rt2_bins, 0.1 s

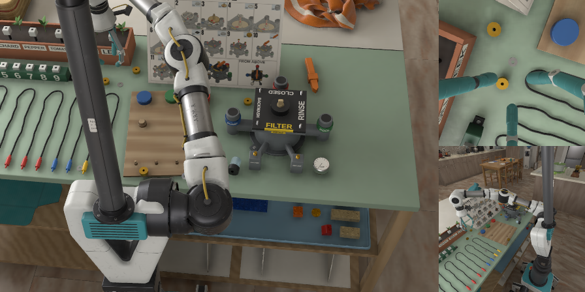R 687 136 120, -2 0 -100, -99 16 2, 43, tips 0 -27 199, 24 14 200, -24 14 199. Base. Camera -533 -277 1411, 57 4 -82, 4 -100 -2

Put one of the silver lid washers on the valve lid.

0 128 127 115 128 128 128 222 128 130 127 124 126 126 132 126 127 128 128 128
